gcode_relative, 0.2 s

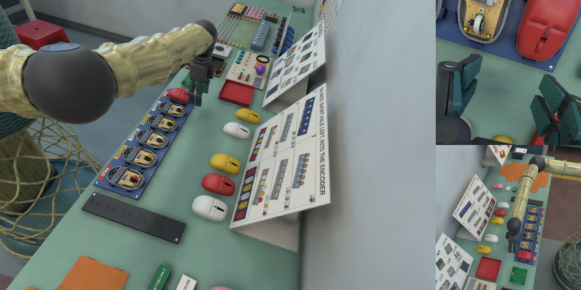R 650 312 72, 0 1 -100, 2 100 1, 74. Camera 837 -395 632, -7 66 -75, 96 25 13

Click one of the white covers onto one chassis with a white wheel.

G91 G1 X45.3 Y-15.9 Z0.6 A-0.1 B-0.2 C0.3 S74.1
